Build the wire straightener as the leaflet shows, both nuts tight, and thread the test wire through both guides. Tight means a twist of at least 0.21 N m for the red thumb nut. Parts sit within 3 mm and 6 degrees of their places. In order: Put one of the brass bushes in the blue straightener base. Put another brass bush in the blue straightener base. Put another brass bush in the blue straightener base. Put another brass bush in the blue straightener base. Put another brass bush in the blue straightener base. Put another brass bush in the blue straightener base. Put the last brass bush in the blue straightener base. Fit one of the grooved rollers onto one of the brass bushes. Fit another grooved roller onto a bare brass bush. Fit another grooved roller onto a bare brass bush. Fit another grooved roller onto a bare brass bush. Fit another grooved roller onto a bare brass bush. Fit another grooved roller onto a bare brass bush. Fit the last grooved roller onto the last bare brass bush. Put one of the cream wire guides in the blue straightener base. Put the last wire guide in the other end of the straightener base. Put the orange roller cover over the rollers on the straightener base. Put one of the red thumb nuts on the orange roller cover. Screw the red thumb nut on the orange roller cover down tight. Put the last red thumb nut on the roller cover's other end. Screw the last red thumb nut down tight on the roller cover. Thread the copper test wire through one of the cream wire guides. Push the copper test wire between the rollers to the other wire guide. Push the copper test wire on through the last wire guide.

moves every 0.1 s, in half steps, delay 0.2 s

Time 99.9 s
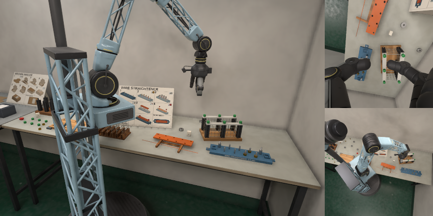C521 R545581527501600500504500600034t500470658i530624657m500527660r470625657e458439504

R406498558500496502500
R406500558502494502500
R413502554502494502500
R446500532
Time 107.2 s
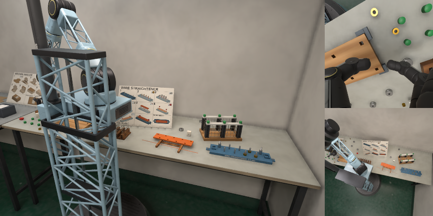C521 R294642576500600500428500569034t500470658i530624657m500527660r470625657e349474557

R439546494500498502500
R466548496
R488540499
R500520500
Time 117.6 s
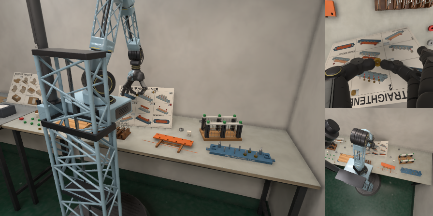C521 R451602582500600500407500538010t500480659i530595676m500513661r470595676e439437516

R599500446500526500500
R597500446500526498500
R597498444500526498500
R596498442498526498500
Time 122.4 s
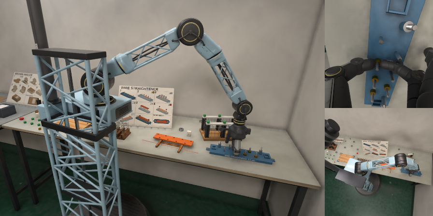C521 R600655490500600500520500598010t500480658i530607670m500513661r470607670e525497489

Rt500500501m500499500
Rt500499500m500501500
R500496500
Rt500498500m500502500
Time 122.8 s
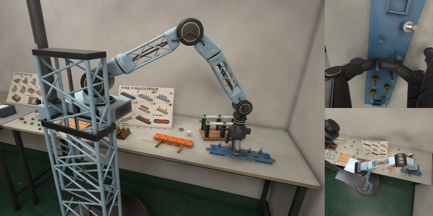C521 R600655490500600500520500598010t500480659i530607670m500513661r470607670e525497489

R498492500t500496500i500509494m500507500r500509495
R498472500t500493499i500512492m500509499r500512492
R500446500t500491499i500512491m500511499r500512491
R500418500500498500500i500509493m500508500r500509493
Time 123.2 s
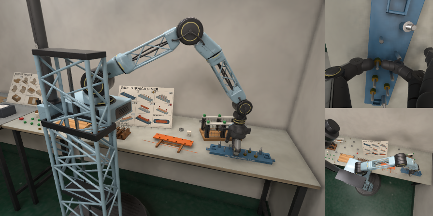C521 R600654490500600500520500598015t500478659i530609669m500516661r470610668e525496489

R498400502500494502500t500497500i500506495m500505500r500506495
R494392504500488502500i500504497
R485394509500480502500r500502498
R461408525500476500500i500501499
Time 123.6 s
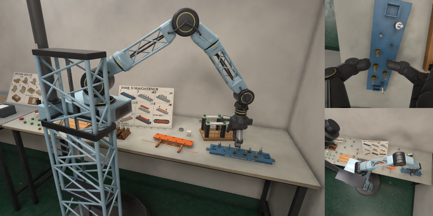C521 R599635490500600500517500599034t500470658i530623658m500527660r470623658e516482488

R438426540500476500500
R421450553500476502500
R411472558500476502500
R408490560500476502500
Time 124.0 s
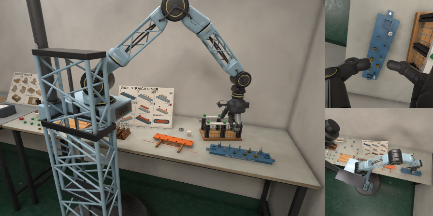C521 R590616496501600500499500600034t500470658i530624657m500527660r470625657e503467489

R406496562500474502500
R406500562500474502500
R408500562500474502500
R408500560500474502500
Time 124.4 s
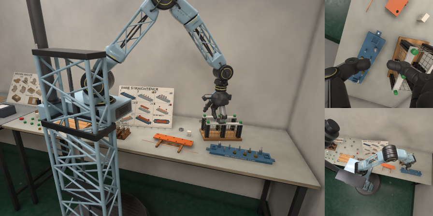C521 R569614509501600500480500598034t500470658i530624657m500527660r470625657e492458494

R406500560500474502500
R406500562500474502500
R406498562500474502500
R406500562500474502500
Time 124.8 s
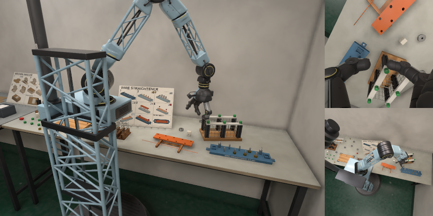C521 R549614522500600500461500592034t500470658i530624657m500527660r470625657e482451499

R408500560500472500500
R408500560500472500500
R406498560500472502500
R406500560500472502500
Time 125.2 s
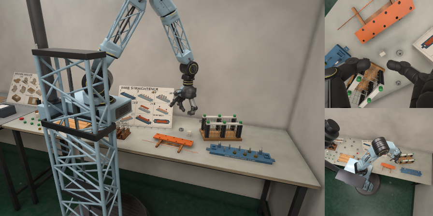C521 R528614536501600500442501582034t500470658i530624657m500527660r470625657e473447505

R408500562502472502500
R408500562500472502500
R406500560500472502500
R406500560502472502500
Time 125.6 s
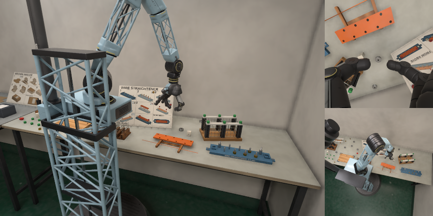C521 R510614547501600500428501570034t500470658i530624657m500527660r470625657e467444509

R406500560502472502500
R406500560500472502500
R406500560500472502500
R404500558500472502500
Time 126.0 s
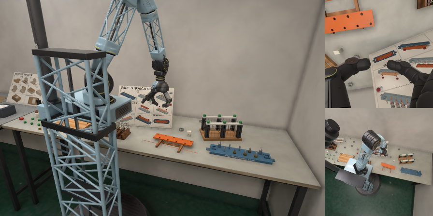C521 R487614562500600500414500550034t500470658i530624657m500527660r470625657e458442517

R409500552502474500500
R444500532502484500500
R481500509500494502500
hold
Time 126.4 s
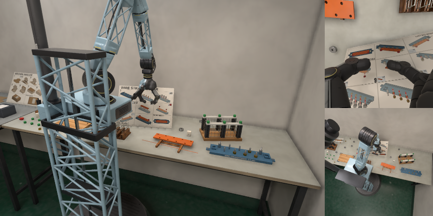C521 R468614574501600500405501532034t500470658i530624657m500527660r470625657e452441523

hold
R457500523502488502500
R415500544500476500500
R397500549500470500500
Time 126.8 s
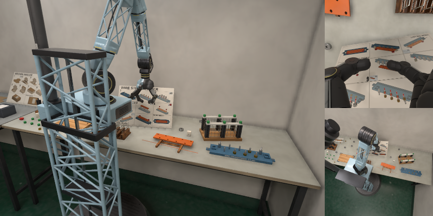C521 R466614574500600500405500530034t500470658i530624657m500527660r470625657e452442524

R397500547500470500500
R396500539500472500500
R392500533500472502500
R389500523500472502500
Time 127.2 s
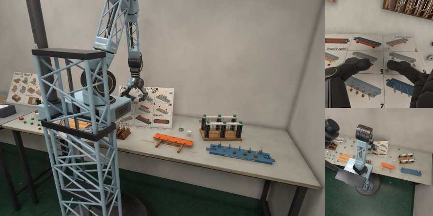C521 R447614583501600500401501511034t500470658i530624657m500527660r470625657e446442530

R391500513500472502500
R390500501500470502500
R387500493500470502500
R389500487500472502500
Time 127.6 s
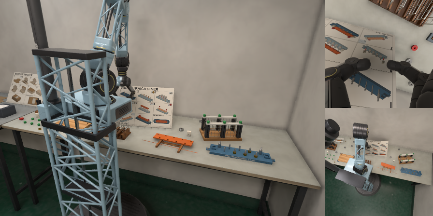C521 R420614589501600500401501487034t500470658i530624657m500527660r470625657e436442538

R389502483500472502500
R390502479500472502500
R390500477500472502500
R392500475500472502500
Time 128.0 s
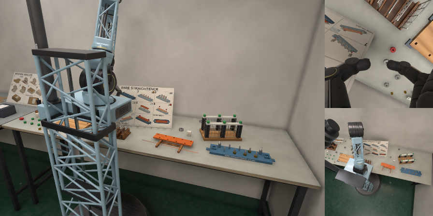C521 R396614586501600500406501466034t500470658i530624657m500527660r470625657e426443542

R392500473500472502500
R392500471500472502500
R392500471500472502500
R392500471498474502500
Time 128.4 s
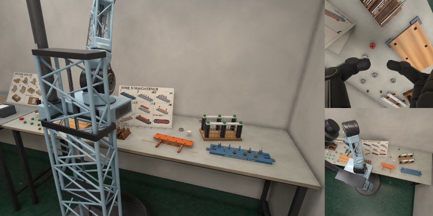C521 R372614580501600500415501447034t500470658i530624657m500527660r470625657e415444545

R394500469498474502500
R394500467500474502500
R394502467500474502500
R394506467500474502500
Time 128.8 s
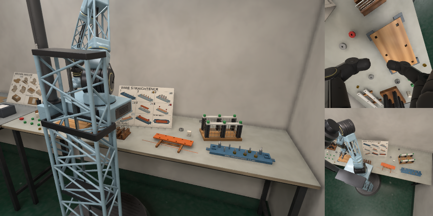C521 R349614573501600500428501430034t500470658i530624657m500527660r470625657e404447551

R394508469500474502500
R396512467498474502500
R396518467498474502500
R398528470500476500500
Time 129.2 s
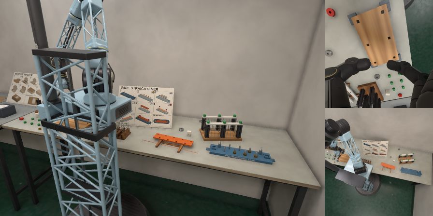C521 R325615566501600500443501417034t500470658i530624657m500527660r470625657e391453557

R400536470500476500500
R404546470500476502500
R412556472500476502500
R422570475502476502500
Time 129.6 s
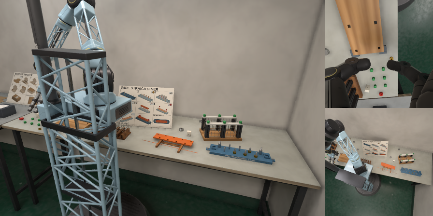C521 R303622559501600500460500408034t500470658i530624657m500527660r470625657e373465565

R435582480502478502500
R455592485500486502500
R473594492500494504500
R488578497
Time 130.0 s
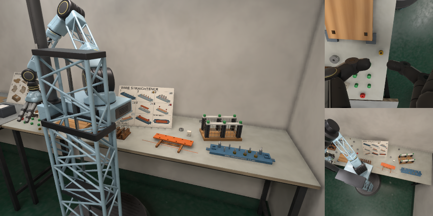C521 R287639554501600500476500403034t500470658i530624657m500527660r470625657e354480569

R498554498
R502526500
hold
hold
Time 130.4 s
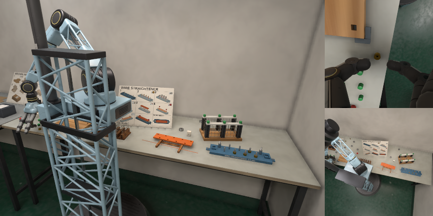C521 R284653553501600500477500403034t500470658i530624657m500527660r470625657e347488570

R500500502
hold
R500506500t500504500m500497500
R502516500t500505500m500495500
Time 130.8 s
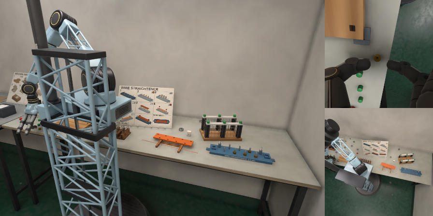C521 R284654554500600500477500403034t500470658i530624657m500527660r470625657e346488570

R502522500t500505500
R502522500m500495500
R502514500t500503500m500495500
Rt500503500m500495500
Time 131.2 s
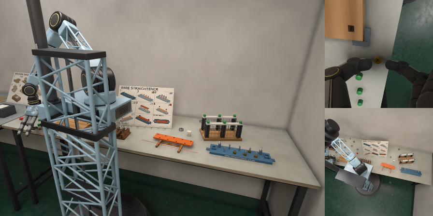C521 R284658554500600500477500403025t500475658i530624657m500523660r470625657e344491570

Rt500503500m500495500
Rt500504499m500495500
R500500500t500504499m500495500
Rt500504500m500495500
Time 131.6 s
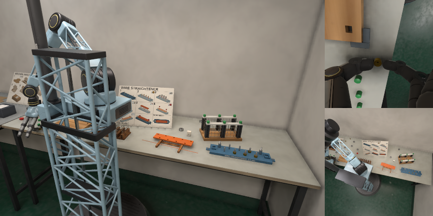C521 R284659554500600500477500403016t500477658i530624657m500517660r470625657e344491570

Rt500504500m500495500
Rt500500499m500499499
Rt500501498i500497503m500496497r500497503
Rt500502498i500493506m500495497r500493506
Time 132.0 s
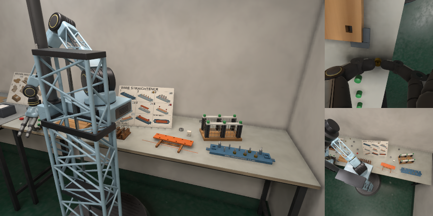C521 R284659554500600500477500403010t500480659i530624657m500513661r470625657e344491570

R502492500t500503499i500493506m500494498r500493506
R502478500t500504498i500492506m500494497r500492506
R502476500t500505498i500492506m500493497r500492506
Rt500506497i500492506m500492496r500492506
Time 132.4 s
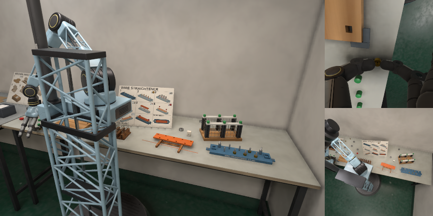C521 R285658554500600500477500403009t500480658i530618662m500512660r470618662e345490570

R498498498i500492505r500492505
Ri500492505r500492505
Ri500492505r500492505
R504478500i500492504r500492505
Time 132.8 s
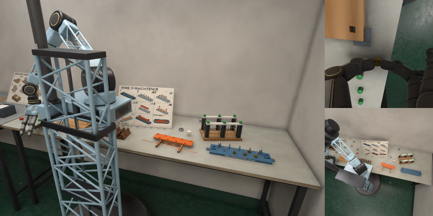C521 R284655554500600500477500403009t500480658i530608670m500512660r470608669e346489570

R506442502
R516412505500504500500i500496502
R529402508500514498500i500495502r500499500
R539402514500520498500
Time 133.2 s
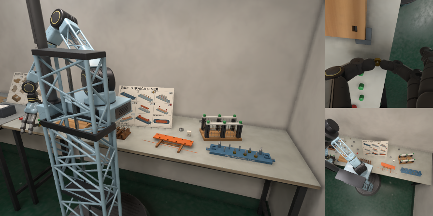C521 R285647554499600500477500403009t500480658i530599674m500512660r470600675e353481569

R555408517498524500500r500499500
R569418520498526500500r500497501
R582430525500526498500
R590442528500526498500r500497501
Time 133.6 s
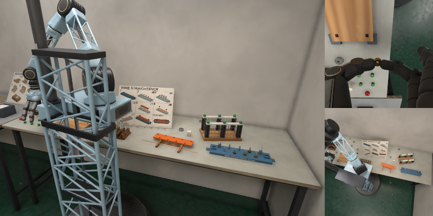C521 R295627557499600500462500407009t500480658i530595676m500512660r470598675e370465563

R596452530498528498500
R602464532498528498500
R602474532498528498500
R604480531500528498500
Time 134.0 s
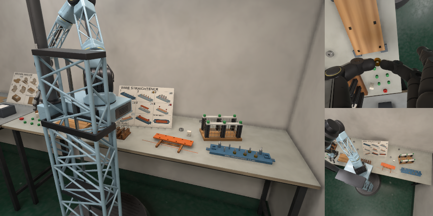C521 R315614563499600501444500417009t500480658i530595676m500512660r470595676e389453555

R606486533500528498500
R606492533500528498500
R606496533500528498500
R606498531500528500500
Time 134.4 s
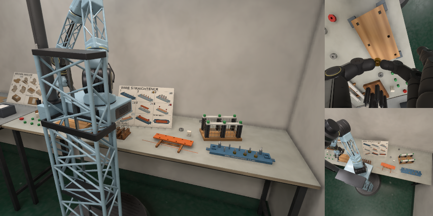C521 R338611570500600500428500431009t500480658i530595676m500512660r470595676e403446548

R606498531500530500500
R606498533500530498500
R606500531500528498500
R608500529500528498500
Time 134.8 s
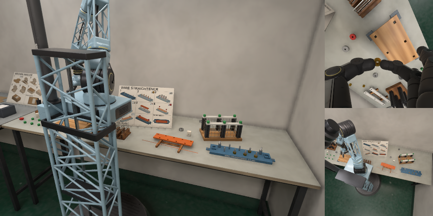C521 R361610577499600500414499448009t500480658i530595676m500512660r470595676e414443542

R608500527500530498500
R608500527500530498500
R608498525500530498500
R610498521502530498500
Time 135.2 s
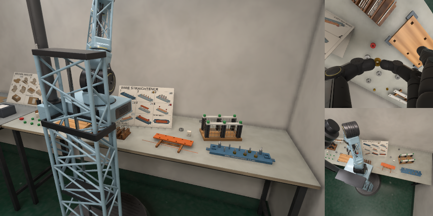C521 R384610583499600500405499469009t500480658i530595676m500512660r470595676e424441538

R609500517502530498500
R609500513500532498500
R611500511500530498500
R612500503500530498500
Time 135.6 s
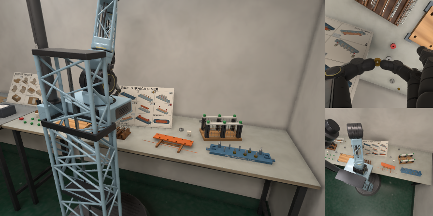C521 R405610587499600500401500488009t500480658i530595676m500512660r470595676e430441535

R610498493500530498500
R609498483500532498500
R606500471500532498500
R604500461500530498500
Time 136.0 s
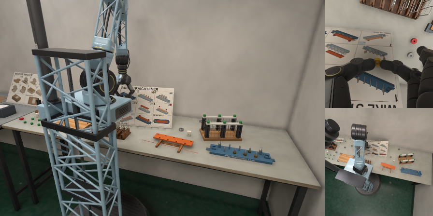C521 R432610588499600500401499514009t500480658i530595676m500512660r470595676e440440530

R601498455500530498500
R578498463500524498500
R537500482
R506500498
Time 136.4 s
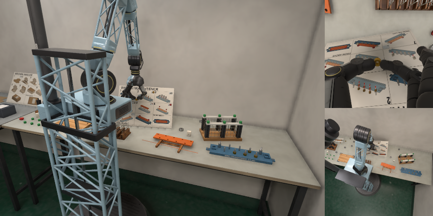C521 R454610579499600500407499537009t500480658i530595676m500512660r470595676e445440524

hold
hold
R541500477500514498500
R583500455500526500500
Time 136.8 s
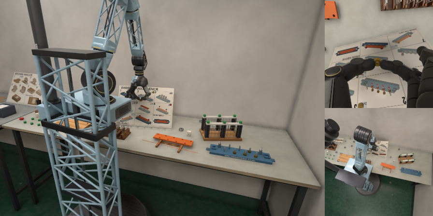C521 R456610578500600500408500539009t500480658i530595676m500512660r470595676e445440524

R599500444500530500500
R599500444500532500500
R593500444500532500500
R594500440500530498500
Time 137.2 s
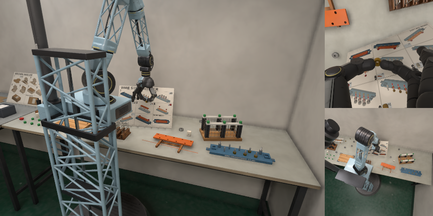C521 R473610569500600500417500555009t500480658i530595676m500512660r470595676e450440518

R596500440500530498500
R594498440500530498500
R592498438498530498500
R592500438498530498500
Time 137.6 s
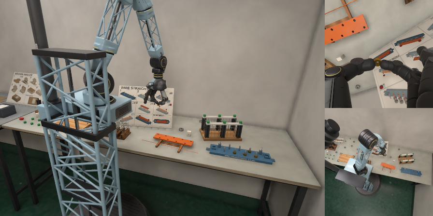C521 R494610557499600501432499573009t500480658i530595676m500512660r470595676e457441512

R590500438498530498500
R592500438500530498500
R592498438500530498500
R590500438498528500500
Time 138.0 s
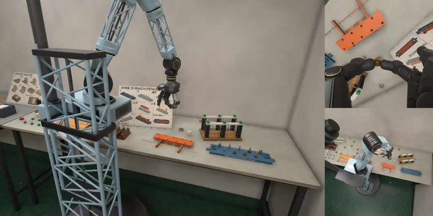C521 R511610545500600500448500585009t500480658i530595676m500512660r470595676e462442509

R590500438498528500500
R590500438500528498500
R592500436500528498500
R590500438500528498500
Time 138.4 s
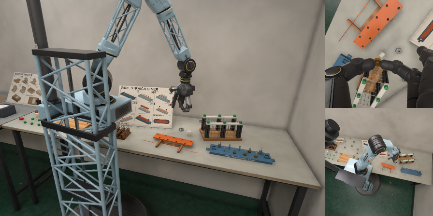C521 R534610530499600500471500596009t500480658i530595676m500512660r470595676e474447503

R590500438500528498500
R590500438498528498500
R590500436498528498500
R590500438500528500500
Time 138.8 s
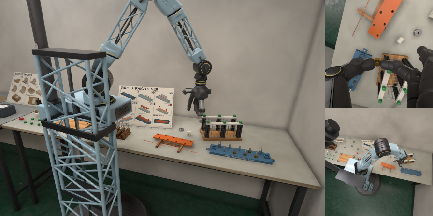C521 R554610516500600501492499600009t500480658i530595676m500512660r470595676e484452499

R590500436500526500500
R590502438500526498500
R585520443500526498500
R573542451500526498500
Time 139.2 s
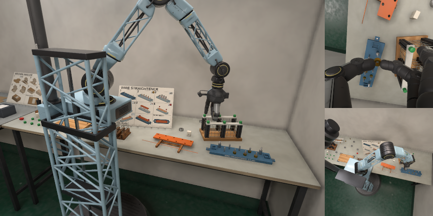C521 R574610502499600500513500599009t500480658i530595676m500512660r470595676e495460495

R544574469500524498500
R515598489498522498500
R500606502498516498500
R498600504
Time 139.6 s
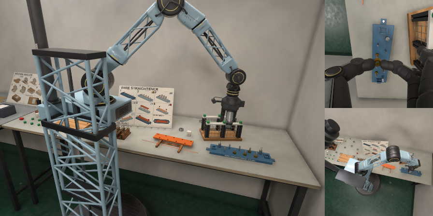C521 R587622493499600501532500595009t500480658i530595676m500512660r470595676e508472494

R496580500
R496556500
R496528502
hold
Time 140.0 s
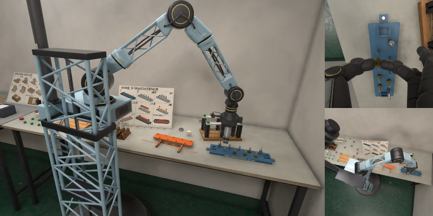C521 R587642493499600500536500593009t500480658i530595676m500512660r470595676e516482495

hold
hold
R500508502
R500516502
